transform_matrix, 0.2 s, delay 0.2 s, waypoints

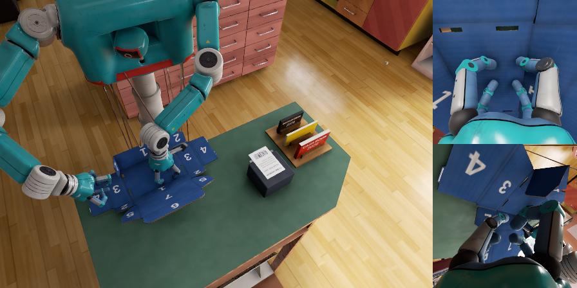R 470 -264 75, -9 57 -82, 1 82 57, 6, tips 0 0 123, 20 0 91, 0 19 91, -20 0 91. L 456 -68 13, 2 1 -100, 67 74 2, 48, tips 0 33 122, 28 0 121, 0 -28 121, -29 0 121. Base. Camera 1003 -132 918, -53 26 -81, 43 90 1
right matrix: -0.996 0.013 -0.087 0.470 -0.039 0.823 0.567 -0.264 0.079 0.568 -0.819 0.075; gripper: 0.006; thumb: 0.000 0.000 0.123; index: 0.020 0.000 0.091; middle: 0.000 0.019 0.091; ring: -0.020 0.000 0.091
left matrix: -0.741 0.671 0.021 0.456 0.672 0.741 0.008 -0.068 -0.011 0.020 -1.000 0.013; gripper: 0.048; thumb: 0.000 0.033 0.122; index: 0.028 0.000 0.121; middle: 0.000 -0.028 0.121; ring: -0.029 0.000 0.121
base: 0.000 0.000 0.000

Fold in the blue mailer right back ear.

right matrix: -0.997 -0.011 -0.071 0.533 -0.054 0.762 0.645 -0.284 0.046 0.647 -0.761 0.046; gripper: 0.005
left matrix: -0.740 0.672 0.005 0.453 0.672 0.740 0.002 -0.068 -0.003 0.005 -1.000 0.003; gripper: 0.054; thumb: 0.000 0.033 0.123; index: 0.033 0.000 0.123; middle: 0.000 -0.033 0.122; ring: -0.033 0.000 0.123
